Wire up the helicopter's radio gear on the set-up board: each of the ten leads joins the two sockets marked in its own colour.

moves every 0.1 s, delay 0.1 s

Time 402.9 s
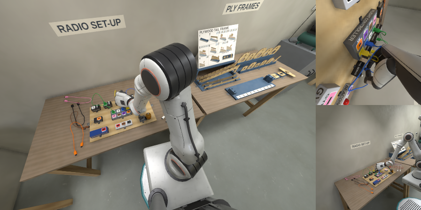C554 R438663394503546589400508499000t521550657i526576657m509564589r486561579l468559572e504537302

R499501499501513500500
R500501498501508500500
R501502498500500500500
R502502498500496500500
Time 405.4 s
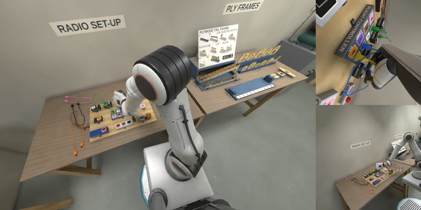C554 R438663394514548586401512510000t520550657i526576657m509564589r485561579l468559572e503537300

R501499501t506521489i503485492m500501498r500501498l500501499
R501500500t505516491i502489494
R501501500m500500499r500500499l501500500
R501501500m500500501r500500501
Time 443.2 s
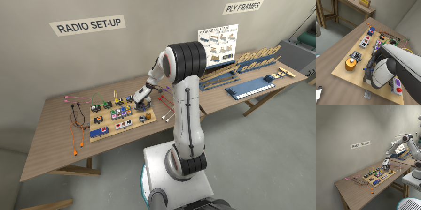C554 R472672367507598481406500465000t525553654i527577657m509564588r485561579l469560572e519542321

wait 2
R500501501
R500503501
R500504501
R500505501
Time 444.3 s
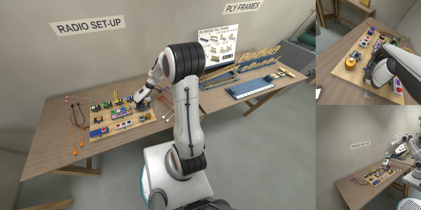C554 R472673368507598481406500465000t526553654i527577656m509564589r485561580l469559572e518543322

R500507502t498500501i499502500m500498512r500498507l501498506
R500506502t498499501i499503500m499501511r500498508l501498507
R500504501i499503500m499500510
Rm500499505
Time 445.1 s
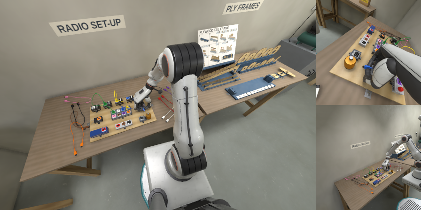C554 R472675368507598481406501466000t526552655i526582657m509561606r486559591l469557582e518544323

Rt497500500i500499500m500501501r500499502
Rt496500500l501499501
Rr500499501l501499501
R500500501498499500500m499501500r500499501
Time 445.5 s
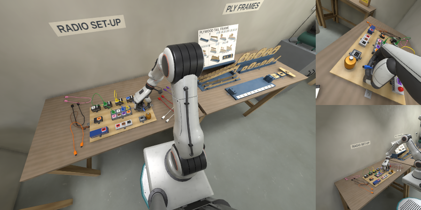C554 R472675368507598481406501466000t525552655i526582657m509562607r486558593l470556584e518544323

R500499501493498497500
R500499501488497493500m500500499
R499500501485496491500
R499499501485496491500
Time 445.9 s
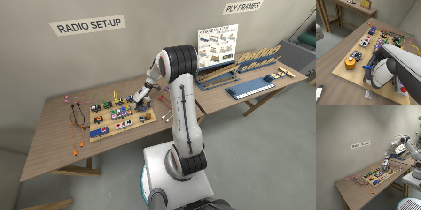C554 R473674367516593467408503462000t524552655i526581657m509562606r486557594l470556584e515549330

R500499501485497491500
R500500501486497492500
R501501500491498495500
hold
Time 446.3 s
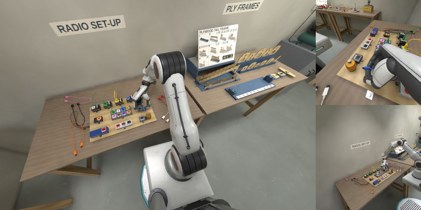C554 R473673367526585454410505457000t524552655i526581657m509562606r486557592l470556584e511557337

Rt498501499
Rr500501502
hold
Rt498501499r500501503
Rt499504499i500496500r500500502
Rt500505500i500495500
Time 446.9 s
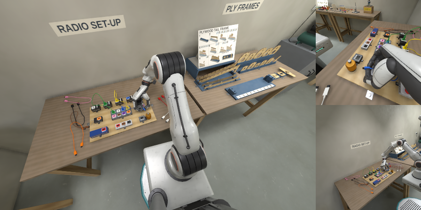C554 R473673367526585454410504457000t524553655i526581657m509562606r486557593l470556584e511557338

Rt501500500i500499500r500500501
Rt501504498i501496497m500500498r500501500l500500499
Rt501508496i502492496m500499495r500501496l500500496
Rt501511495i502490495r500500496l501500496
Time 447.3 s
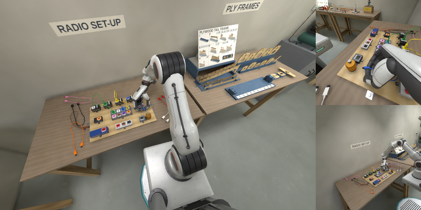C554 R473673367526585454410504457000t525554655i526579656m509562603r486557591l470556583e511557338

Rm500500495r500500496l501501496
Rm500500495r500501496l501501496
Rr500501496
Rm500500496r500501496l500501497
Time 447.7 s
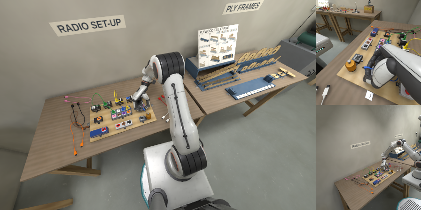C554 R473673367527584453410505457000t525554655i526578656m509561597r486559587l470557578e510558338

Rm500500496r500501496l500501497
R502502500t501513494i502489494m500500496r500501496l500501497
R501500500t502520490i503483490m500501497r500501496l500501498
R501498500t502523487i504479487m500502498l500501498
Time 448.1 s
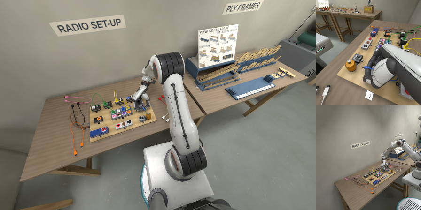C554 R473673367527584453410505457000t526554655i527578656m509561593r486560583l469558574e510558338

R501496499t502523487m500502498r500501498
R501493498t502523487m500501498r500501498
R502486496t502519490i503483490m500501497l500501499
R502479495t501515493i502487493m500501497r499501497l500501498
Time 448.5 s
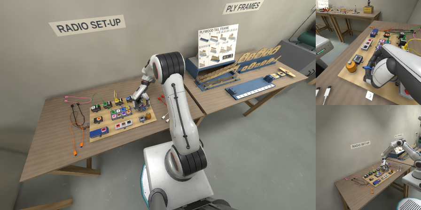C554 R473671366528583452410505457000t525555655i527578656m509564590r486561580l469559573e511558337

R501475497502499501500t501511495i502490495l500501498
R500473499504501503500t501512494i502489495r500501499l501500500
R501471501504510511500t501511494i502490495m500500501
R503472503503518519500t501513494i502489494r500500501
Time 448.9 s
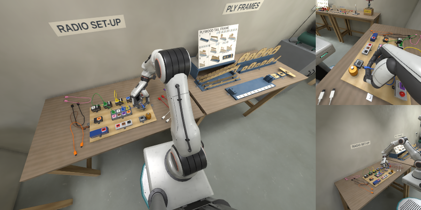C554 R473660366523586455409503459000t524555655i526578656m509564587r486562578l468560571e513551331

R505478504503522522500t502515492i503487492
R503483503503524523500t502517491i503484491
R501487502503525521500t503519490i504482490
R500490502503526519500t503521488i502480488
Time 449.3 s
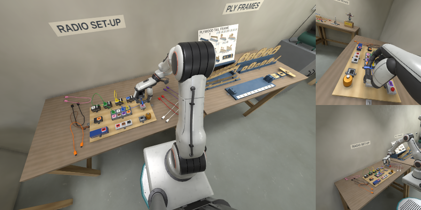C554 R471650368474588461405470495000t525555655i528578656m509564588r486562579l469560572e527540320

R500492502504526516500t503524486i502479486
R499493501505525514500
R497494501505524512500
R495495501506524510500
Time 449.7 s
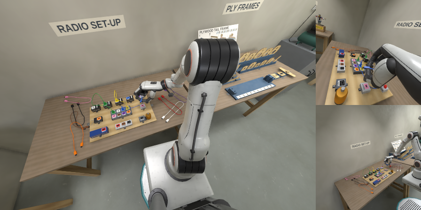C554 R468647371444581484419449527000t524555655i527578656m509564588r486562579l469560572e532535310

R493495503509522507500
R490496506513519504500
R484497513519512501500
R478499519524506499500
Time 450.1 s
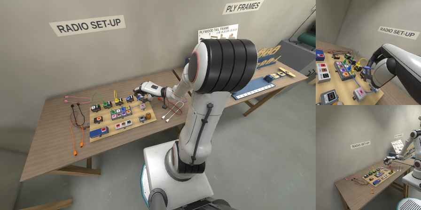C554 R464645375437577512432438539000t524555655i527578656m509564588r486562579l469560572e531532302

R475501523524504497500t503521488i503480488
R474502525521507495500t503522487i503479487
R475501524513512494500t504523486i504479486
R478501520504517494500
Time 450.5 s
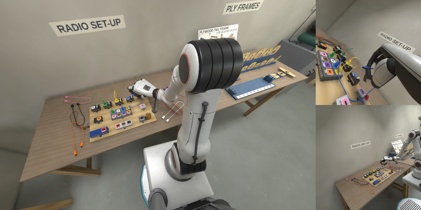C554 R453645389447572545430433526000t524555655i527578656m509564588r486562579l469560572e525533303

R485499512496520496500
R491497505490521498500
R494495503487521499500
R495496503487520500500
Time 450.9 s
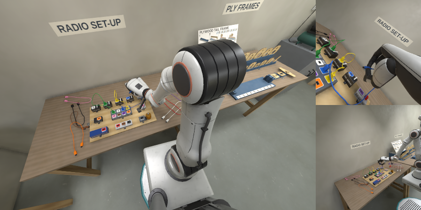C554 R449646393466581548440442555000t524555655i526578656m509564588r486562579l469560572e523530293

R495496502491517500500
R495497500496514500500
R495497499500511500500
R496497499503509500500
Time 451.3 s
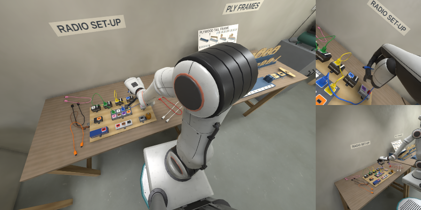C554 R448646393475585546453448571000t524555655i526578656m509564588r486562579l469560572e522529288

R496498499505508498500
R497499498506508496500
R498499497508507494500
R499498494510506490500
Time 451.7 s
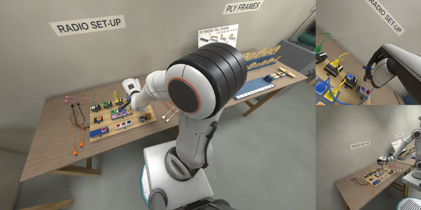C554 R447645393485582555460444572000t524555655i526578656m509564588r486562579l469560572e519530288

R500499490512505484500
R500499488513504480500
R499500489511503477500
R497502493508504476500
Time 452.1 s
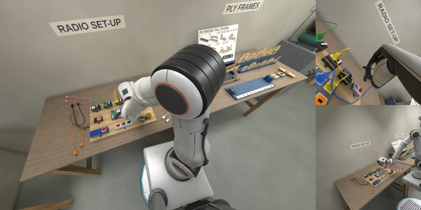C554 R448644390508572569450443565000t524555655i526578656m509564588r486562579l469560572e513531289

R494503501504508480500
R491503507500511485500
R489504508497513487500
R489505508496514488500t503521488i504481488
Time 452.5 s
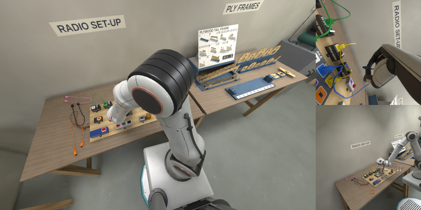C554 R447645390537563569444456570000t524555655i526578656m509564588r486562579l469560572e503535292

R490506508494514489500t503523487i505479487
R493506507494513491500
R497503504496508495500
Rt503519490i504482490r500500499
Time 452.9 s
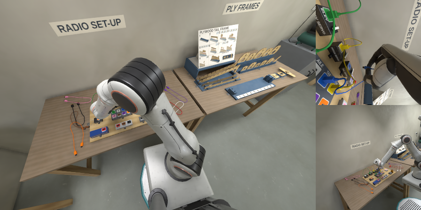C554 R444648393559560553454471584000t524555655i526578656m509564588r486562579l469560572e490541297

Rt502515492i503486492m500500499l500500499
Rt501511495i502490495
hold
Rm500500501l501500501
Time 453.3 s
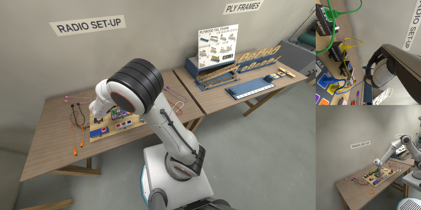C554 R444648393559561553454471584000t524555655i526578656m509564588r486561578l468560571e489542297

hold
R502499500
hold
hold
R500500500499501500500
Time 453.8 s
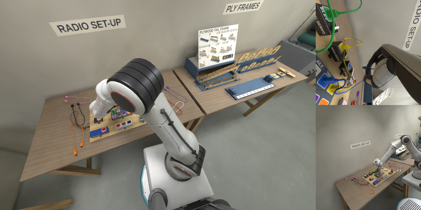C554 R444648393559561553454471584000t524555655i526578657m509564588r486561579l468560572e489542297

R497503503496505497500
R495507507492510494500
R494511508490512494500
R495514506490510496500
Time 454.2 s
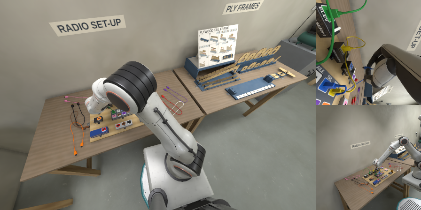C554 R442652394569561538464483592000t524555655i526578657m509564589r486561579l468560572e483548302

R497517504493505497500
R499518502497501498500
R500512500t501512494i502488494
Rt501511494i502489494
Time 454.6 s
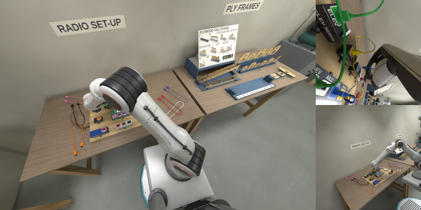C554 R441659395573561531468491594000t524555655i526578657m509564589r486561579l468560572e478553306

Rt502512494
R501498499500500500500t501511494
hold
hold
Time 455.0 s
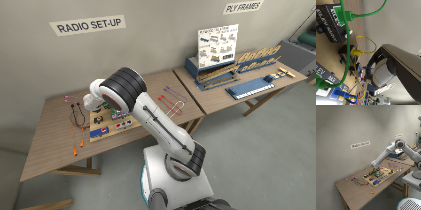C554 R441659395573561531468491594000t524555655i526578656m509564589r486561579l468560572e478553306

R501502499502501499500
R501504498503502498500
R501506497502502498500t502512494
R501505497502502499500t502515492i503486492
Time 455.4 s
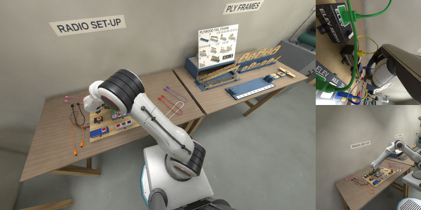C554 R441660395575558531470489595000t524555655i526578656m509564589r486561579l468560572e476555306

R501503498t501511495i502490495
R501503499
R501503500t502511495
R501503500
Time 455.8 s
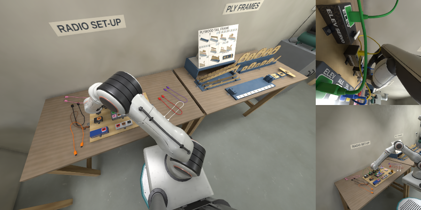C554 R441662395576557531471488595000t524555655i526578656m509564589r486561579l468560572e474557307

R501503499t502513494i502489494
Rt503515492i503487492
Rt503517491i503484491
Rt504519490i503482490
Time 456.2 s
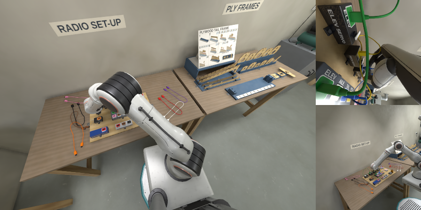C554 R441663395576558531471488595000t523555654i529578656m509564589r486561579l468560572e474557307

Rt504521489i501480488
Rt506523487i501478486
Rt506523487
hold
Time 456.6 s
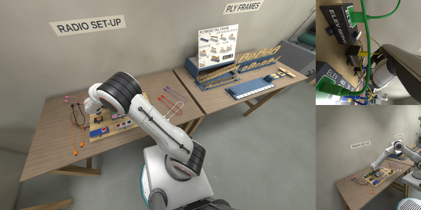C554 R441663394576558530471488595000t522556654i527578657m509564589r486561579l468560572e474557307

hold
R502500500499506502500
R502500501499510503500
R502500501499506503500
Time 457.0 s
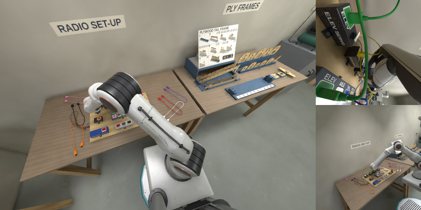C554 R441663394576560524479488597000t521556654i526578657m509564589r486561579l468560572e473559308

R503500500499498503500
R503500499499490502500
R502500499500486501500
R502500499501487501500
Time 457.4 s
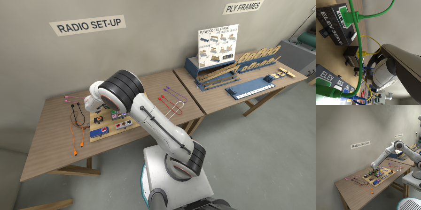C554 R441663395572562532468489594000t521556654i526578657m509564589r486561579l468560572e477554306

R502500499500492500500
R502500500500501500500
R501500500500509500500t506521488i504480487
R501500500500509500500t506522488i504479487
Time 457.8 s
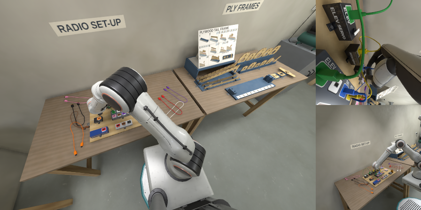C554 R441663395571562532467488594000t521556654i526578657m509564589r486561579l468560572e477554306

R501500500500505500500t506523487i504478486
hold
Ri504478486
hold
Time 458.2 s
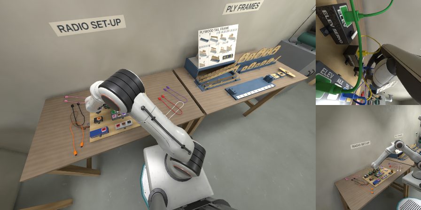C554 R441663395572562529471489595000t522556654i527578657m509564589r486561579l468560572e476555307

hold
R502500500500503502500
R503501500500506505500
R503501500499505506500
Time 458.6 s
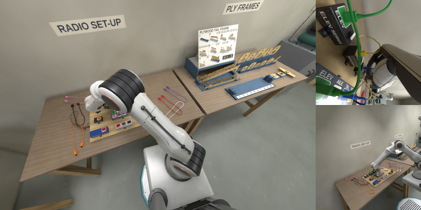C554 R441663395572564527474488596000t521556654i527578657m509564589r486561579l468560572e476555307

R502501500499503505500
R502501499502498502500
R501502497505493498500
R500502498503491495500
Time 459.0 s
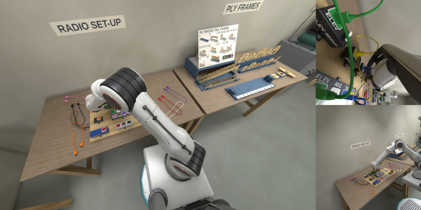C554 R442664394569566530473485595000t521556654i527578657m509564589r486561579l468560572e477554306

R500503499499492495500
R501503500496496497500
R502503501494501500500
R502503500498505502500
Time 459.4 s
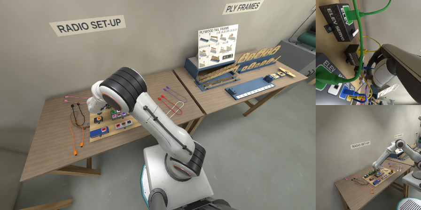C554 R441664395569564533466489593000t521556654i526578657m509564589r486561579l468560572e478553306

R502504499502507503500
R502505498
R502506499501500500500
R502505499
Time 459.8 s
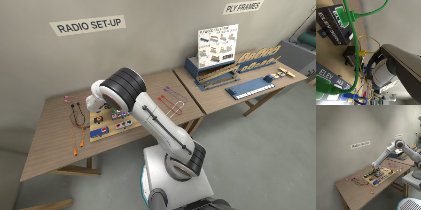C554 R441664395569566529472487595000t521556654i526578657m509564589r486561579l468560572e477554307

hold
hold
R501504499500502499500
R501503499500503499500
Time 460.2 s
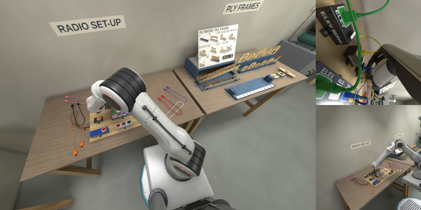C554 R441665395570566529473487595000t521556654i526578657m509564589r486561579l468560572e477554307

R501503498500499500500
R502503498500495500500
R502504498500499500500
R501504499500505500500
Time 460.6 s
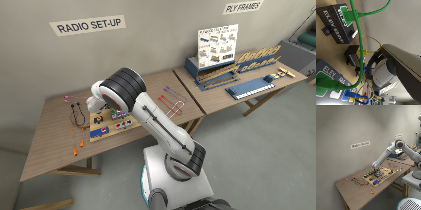C554 R441665394569566530471487595000t521556654i526578657m509564589r486561579l468560572e477554306

R501505499499502500500
R502505498499497500500
R502505498500498500500
R502505498500501500500
